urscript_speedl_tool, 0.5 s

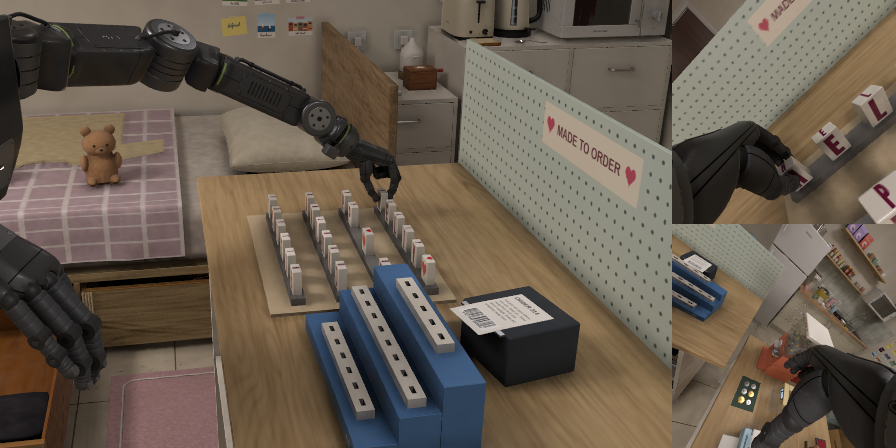R -217 323 532, 0 100 0, 99 0 -10, 81, tips 13 -10 103, 18 89 104, 3 90 105, -11 90 102, -24 88 86. L 94 576 1542, 19 98 4, -97 19 -17, 12, tips 13 -26 105, 20 -50 106, 5 -50 106, -8 -34 56, -18 -33 50. Base. Camera 627, 0 38 92, 100 -1 0

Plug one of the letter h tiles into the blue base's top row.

speedl(in_tool([0.000, 0.000, 0.000, 0.00, 0.00, 0.00]), a=5) # right
rq_move(0) # right
set_thumb([0.000, 0.000, 0.000]) # right
set_index([0.000, 0.000, 0.000]) # right
set_middle([0.000, 0.000, 0.000]) # right
set_ring([0.000, 0.000, 0.000]) # right
set_little([0.000, 0.000, 0.000]) # right
speedl(in_tool([0.000, -0.002, -0.008, 0.00, 0.00, 0.00]), a=5) # left
rq_move(255) # left
set_thumb([0.002, -0.020, -0.009]) # left
set_index([-0.001, 0.003, -0.005]) # left
set_middle([0.000, 0.004, -0.005]) # left
set_ring([0.000, 0.002, -0.006]) # left
set_little([0.001, 0.000, -0.003]) # left
set_base([0.000, 0.000, 0.000])
